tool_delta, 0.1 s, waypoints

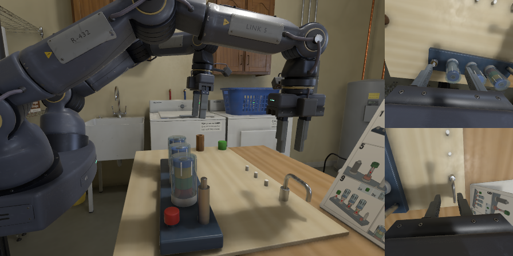R 226 122 451, -1 100 5, 98 1 18, 36. L 20 66 651, -9 100 -3, 25 -1 -97, 73. Base. Camera 280, 0 17 99, 100 0 0

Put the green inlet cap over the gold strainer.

R517515532500502500500 L552433523492495428500 B500500500
